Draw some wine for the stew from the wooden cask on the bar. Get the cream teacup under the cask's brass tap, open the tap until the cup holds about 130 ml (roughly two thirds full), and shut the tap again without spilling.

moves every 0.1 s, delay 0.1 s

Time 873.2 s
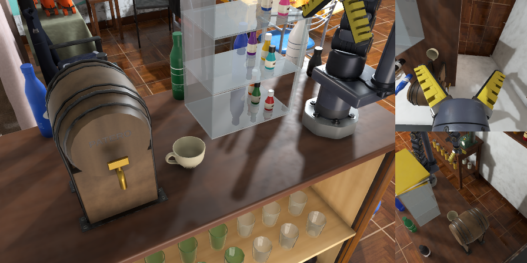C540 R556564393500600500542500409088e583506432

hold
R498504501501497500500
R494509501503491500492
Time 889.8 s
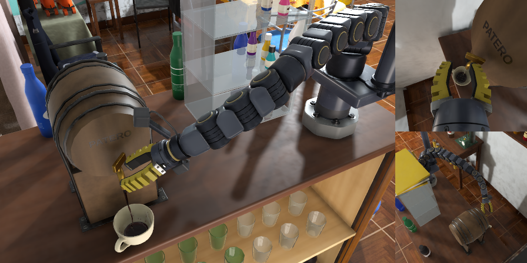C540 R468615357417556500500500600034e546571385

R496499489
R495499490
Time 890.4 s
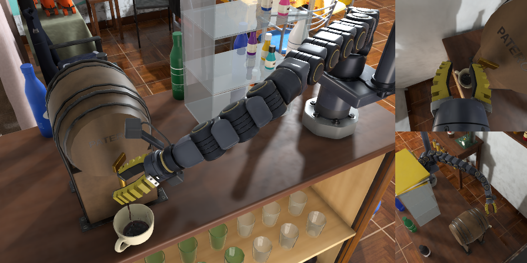C540 R466615350417556500500500600034e543576381

hold
hold
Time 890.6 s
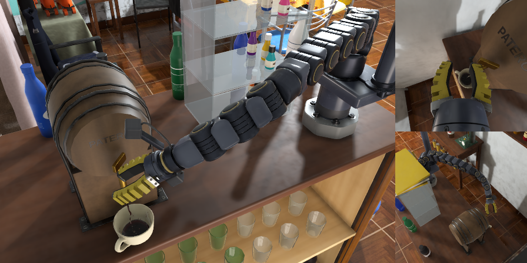C540 R466615351417556500500500600034e543576381

hold
hold
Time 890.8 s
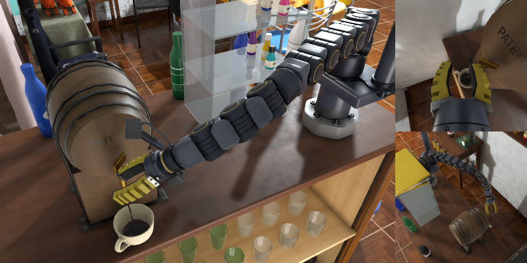C540 R466615351417556500500500600034e543576381

hold
hold
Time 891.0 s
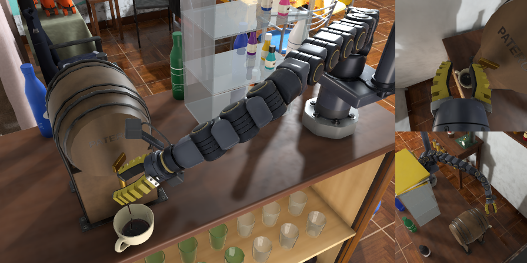C540 R466615351417556500500500600034e543576381

hold
hold
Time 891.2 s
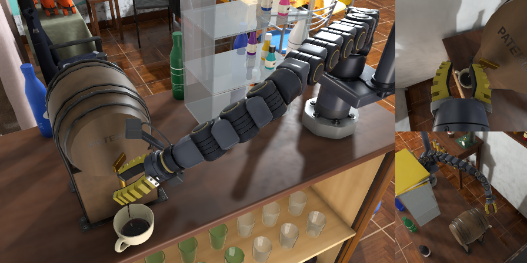C540 R466615351417556500500500600034e543576381

hold
hold
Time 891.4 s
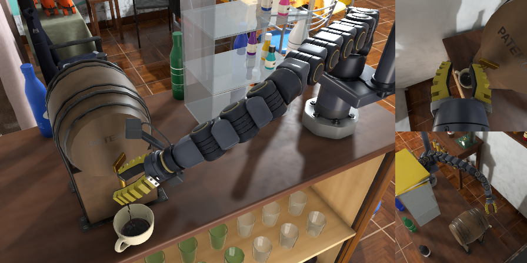C540 R466615351417556500500500600034e543576381

hold
hold
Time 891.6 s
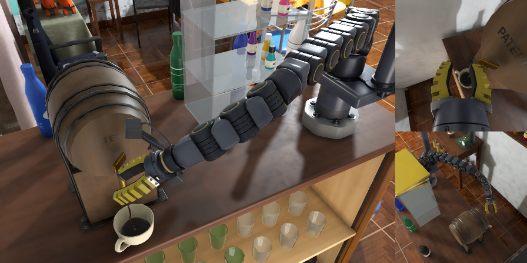C540 R466615351417556500500500600034e543576381

hold
hold
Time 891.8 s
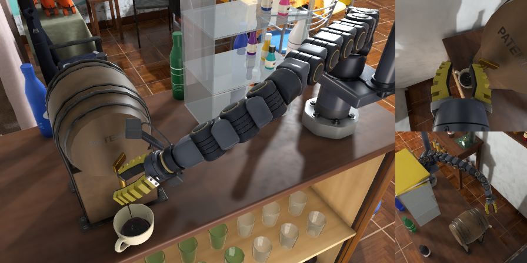C540 R466615351417556500500500600034e543576381

hold
hold
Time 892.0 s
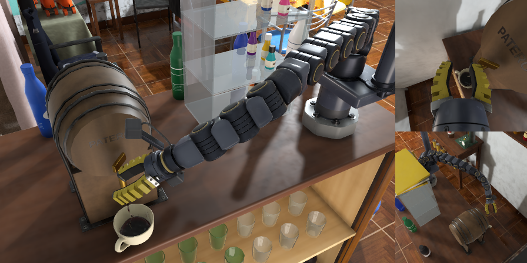C540 R466615351417556500500500600034e543576381

hold
hold
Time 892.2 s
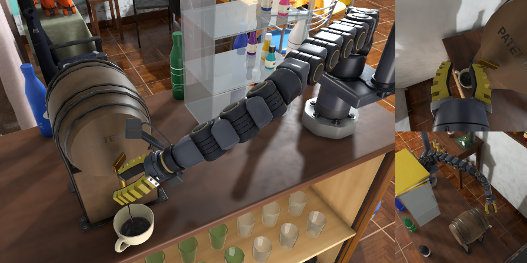C540 R466615351417556500500500600034e543576381

hold
hold
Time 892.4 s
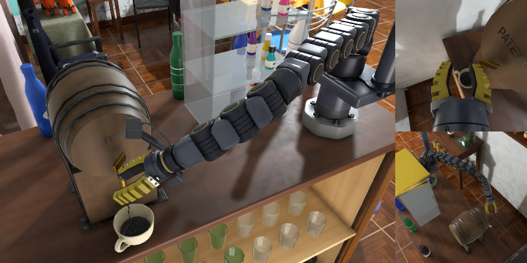C540 R466615351417556500500500600034e543576381

hold
hold
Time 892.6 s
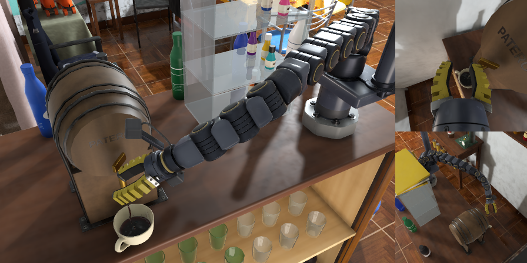C540 R466615351417556500500500600034e543576381

hold
hold
